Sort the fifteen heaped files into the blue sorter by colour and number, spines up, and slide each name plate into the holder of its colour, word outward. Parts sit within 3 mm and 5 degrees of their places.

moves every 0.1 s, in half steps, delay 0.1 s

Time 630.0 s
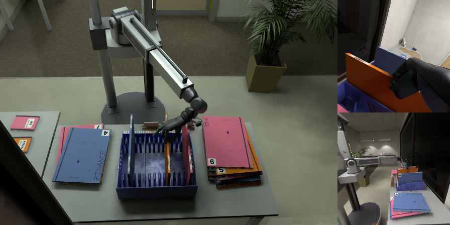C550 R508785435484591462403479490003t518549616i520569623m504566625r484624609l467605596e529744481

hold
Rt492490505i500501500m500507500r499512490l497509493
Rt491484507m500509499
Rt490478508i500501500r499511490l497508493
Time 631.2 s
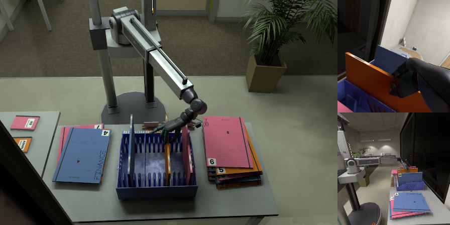C550 R508786435484591463403479490013t511543619i521571624m504570625r482642593l462621581e529744481

Rt500502498i499497500
R498494500t502478503i501493499m500493498r502485515l504493509
R496464500t504468503m500491498r505457527l510478519
R492432499t504481503i500487498m500492497r505456524l510476519
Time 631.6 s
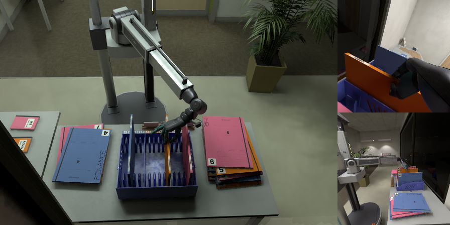C550 R508783435484591463403479490022t513528621i521565623m504565623r484627607l466613590e528741481

R478416498t504510496i499482495m500491496r503465512l506480513
R456418495496502498500t504533488i499477492m501490495r501481502l502487507
R416448492494504498500t500486501i501506502m500502502r500499500l500502499
R380482491492504497500t499477504i501513504m500504503r500501500l500504498
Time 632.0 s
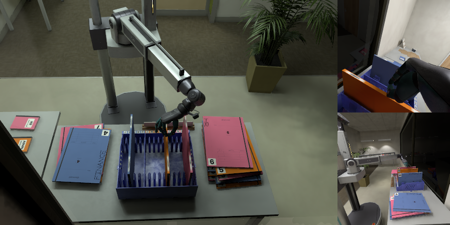C550 R499767435485591461402481492001t516536617i521549619m505555620r488591619l472593603e520728481

R362500490490504495500t499479504r500499500l500503499
R360504489490504495500t499497501m500502501r500493500l500496502
R360510489490504497500t500507500r500490500l500493503
R360518489490504497500t500510500r500489500l500492503
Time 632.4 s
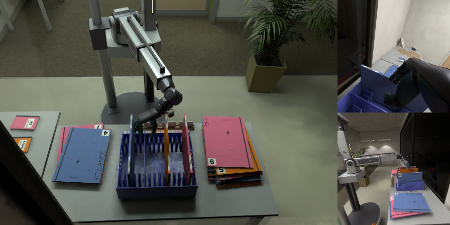C550 R470768433487589455402483496028t515518622i522561623m504561623r488588619l472593603e494729482

R362528490492506495500t500510500r500488500l501491503
R364536490492506495500t500510500r500488500
R369542488490504497500t500509500i499499500r500489500l500494502
R369548488490504497500t501515495i499490498m500495498r500489500l500493502
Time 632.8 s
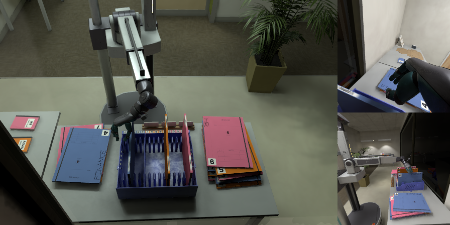C550 R442775431488586450401486500017t515530622i521561623m504561623r488573620l472584606e470736483

R368550490492504497500t500499500i499500500m499500500r500499500l500503499
R370548490492504497500t499499500i500502500m500501500r500499500l500501500
R368550490490504497500t499497502r500493500l500486502
R371550488490506495500
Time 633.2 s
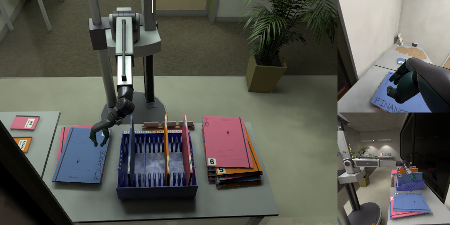C550 R415785429489583445401489503013t515532621i521560622m504561623r487568620l472581607e446745483

R371550488492506495500
R370550490492504497500l500493500
R368550490492504497500
R370548490490504497500l500497500
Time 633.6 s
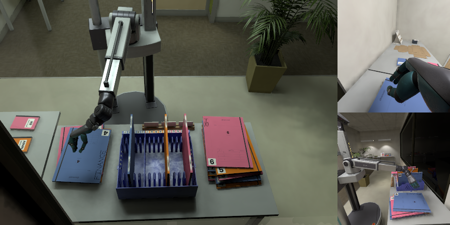C550 R387795427490580441401492507013t515533622i521561622m504561623r488561620l472566608e423754482

R371550488490506497500l500498500
R371550488492506497500
R371550488492504495500
R368548490492504495500
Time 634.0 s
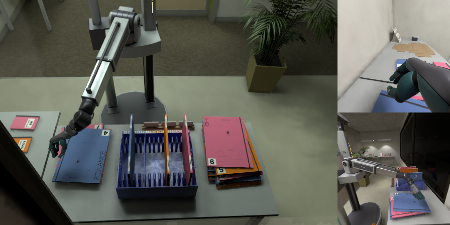C550 R360805425490577436401496510013t515533622i521561622m504561623r488561620l472564608e399764480

R370548490492504497500
R375548489490504497500
R392542490492504497500
R414534494494504498500
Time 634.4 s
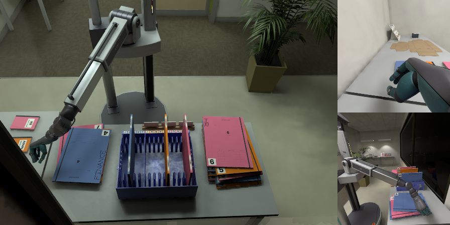C550 R335814423491573432401499513013t515533622i521561622m504561623r488561620l472564608e377773478

R450520496
hold
hold
hold
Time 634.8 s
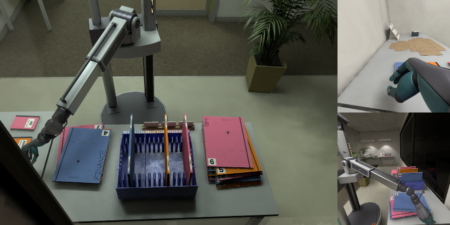C550 R328817423491572431401500514013t515533622i521561622m504561623r488561620l472564608e371776477

hold
hold
R504500496
hold
hold
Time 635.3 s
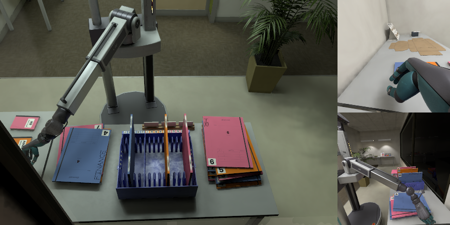C550 R329817422490572431401500514013t515533622i521561622m504561623r488561620l472564608e371776477

R502500500
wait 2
B497506500
B492516500
B485527500
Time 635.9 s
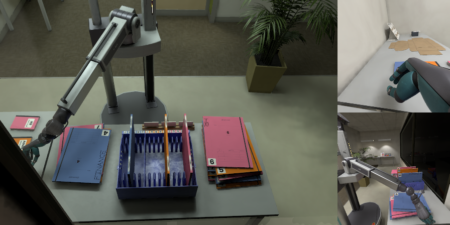C550 R331818424491572431401500514013t515533622i521561622m504561623r488561620l472564608e374776479

B479535500
B476542500
B475545501
B475544501
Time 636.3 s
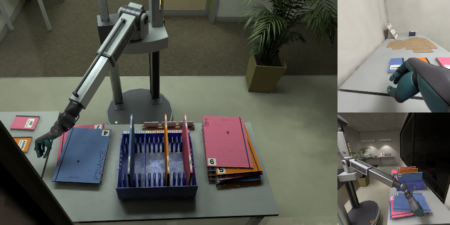C550 R346817437490572431401500514013t515533622i521561622m504561623r488561620l472564608e388776492

B477539500
B482530500
B489520500
hold
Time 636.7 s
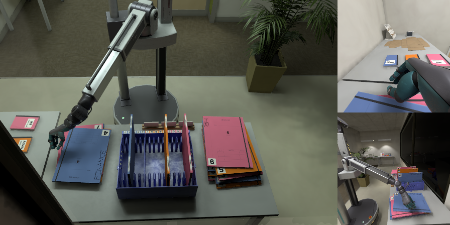C550 R357816448490572431401500514013t515533622i521561622m504561623r488561620l472564608e400776502

hold
hold
hold
hold
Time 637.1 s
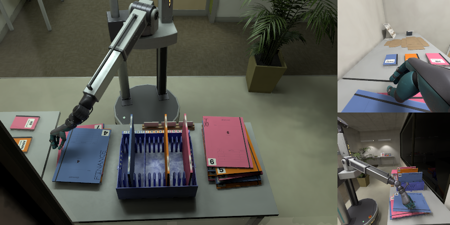C550 R357817448490572431401500514013t515533622i521561622m504561623r488561620l472564608e400776502

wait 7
R500500500
hold
hold
R502498500
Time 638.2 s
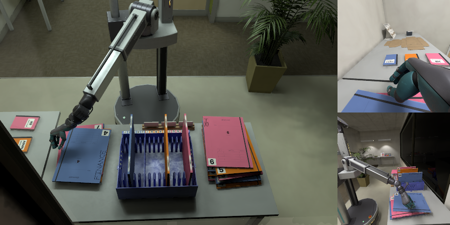C550 R357817448490572431401500514013t515533622i521561622m504561623r488561620l472564608e400776502

hold
R500504500t500497500i500504501m500503500r500504500l500503500
R498522498t500494500i500507501m500507500r500507500l501506500
R496542498t500494500l500506500
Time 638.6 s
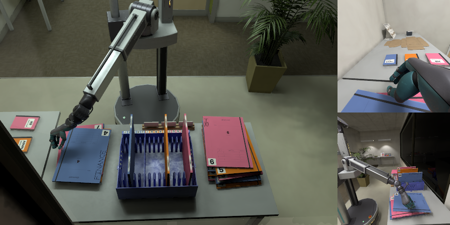C550 R357819448490572431401500514018t515531622i521564623m504564623r488565620l472566608e400777502

R494552498500502500500r500504500l500504500
R496552498l500502500
R512542497l500502500
R532526496
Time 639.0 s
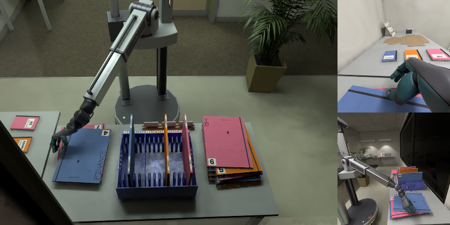C550 R357829447490572431401500515026t515527622i521568623m504568623r487568620l472571608e400787501

R548512498
R556504496
R558502496
R552498498
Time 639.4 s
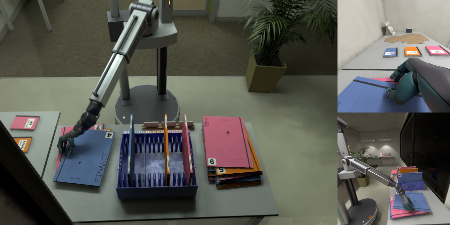C550 R368830447490572431401500515026t515527622i521568623m504568623r487569620l472572608e409788501

R528478504502498504500
R503458514503492512500
R503464536504484524500
R520484556505476539500
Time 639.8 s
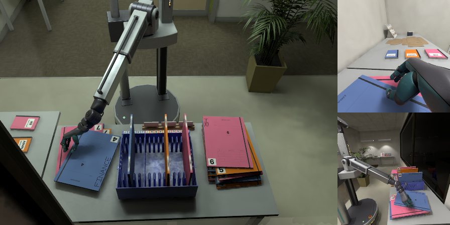C550 R371824450487572432401491509026t515527622i521568623m504568623r488569620l472572608e413784506

R545496566507472545500
R567498567506470547500
R587500567506470549500
R601500568506470547500
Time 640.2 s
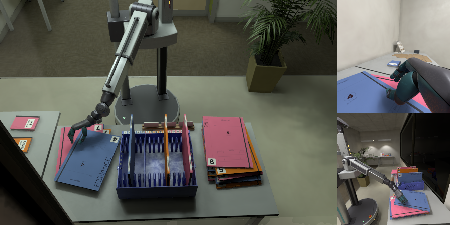C550 R384823465477570432410458487026t515527622i521568623m504568623r488569620l472572608e426791525

R611500569508470547500
R615500569508470547500
R617500567506470547500
R615500567506468547500
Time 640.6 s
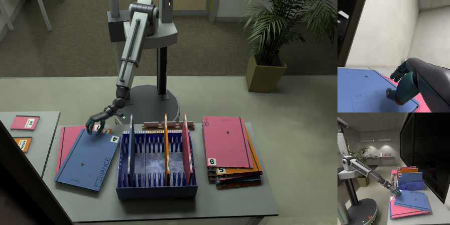C550 R407823479468565431433433467026t515527622i521568623m504568623r488569620l472572608e443796545

R615500569506468547500
R611502567507470545500
R598502558507474539500
R575502544506478531500
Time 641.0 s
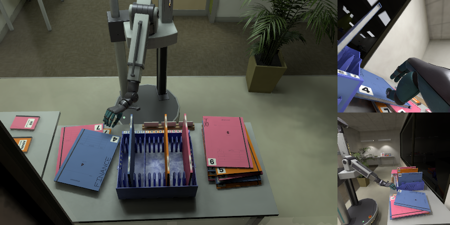C550 R429822493463558427466419453026t515527622i521568623m504568623r488569620l472572608e456800563

R542502523503488518500
R515502507502494506500
hold
hold
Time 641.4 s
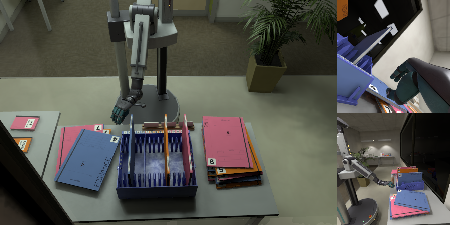C550 R434822496463556426475417450026t515527622i521568623m504568623r488569620l472572608e459800567

hold
hold
hold
R498502498
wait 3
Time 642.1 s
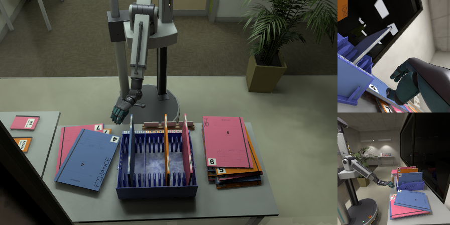C550 R434822496463556426475417450026t515527622i521568623m504568623r488569620l472572608e458801567

R489500483500484500500
R478506468500466500500
R471526460500458500500
R471550458500458500500
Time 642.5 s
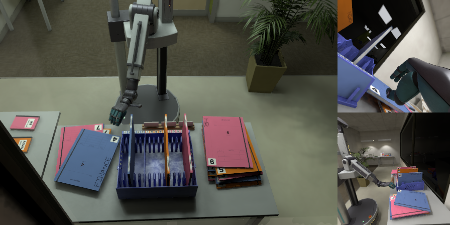C550 R431824491477556420485417446026t515527622i521568623m504568623r488569620l472572608e447803564

R479570460500472500500
R487574461
R492548447
R493520437
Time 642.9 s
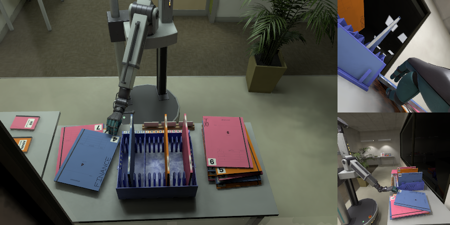C550 R428837481488555418492417445026t515527622i521568623m504568623r488569620l472572608e439815555

R494502449
R496498470
R499498488
hold
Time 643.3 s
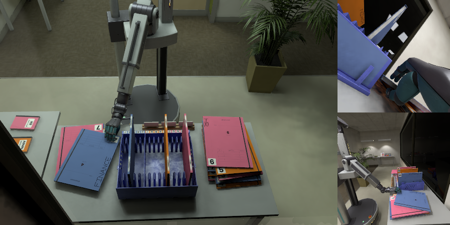C550 R427837474487556418492417445026t515527622i521568623m504568623r488569620l472572608e437816549

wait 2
Rt501506500i500495499m500494500r500493500l500504499
Rt503519497i501488498m500492499r499495501
Rt503519496m500491498r500494500
Rt503521494i500489497m500490497r500494500
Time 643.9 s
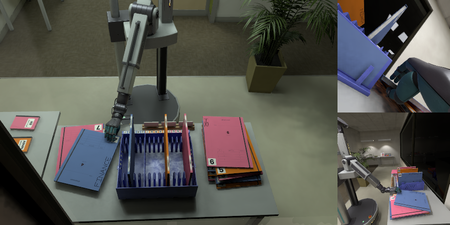C550 R427837474487556418492417445013t516535621i522563622m504563623r487564620l472575608e438816549

Rt503523492i499488497m500489496
Rt502523491r501492498
Rr501490497
R500502498504500498500
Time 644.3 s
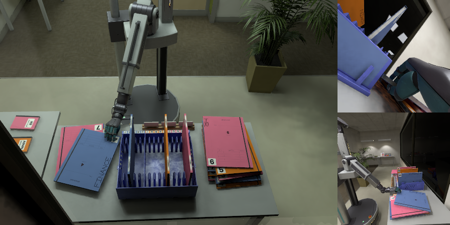C550 R427837474487554417492416446010t517538621i522563623m504563623r487562621l472576607e437817549

hold
hold
R500476500497502486500
R500450504490506471500
R503434512483514465500
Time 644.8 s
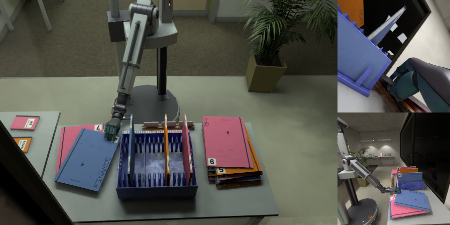C550 R427834474490552415487415449009t516538622i522561622m504562623r487562621l472576607e438814549

R505428518477522464500i499492498
R504430520473532466500m500492497
R500434520474538468500
R495438518476542472500t504522490r501494498
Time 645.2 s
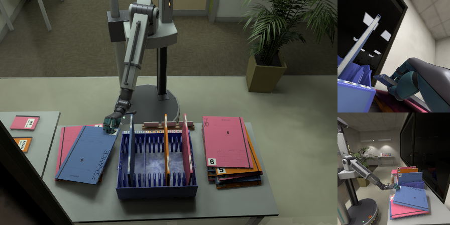C550 R428820477488541410462414466007t516538622i522560622m504560622r487559620l472576607e445809551

R489440517480544476500m501495498r500496499
R481444513486548477500
R473444510492550475500
R463444507500550474500
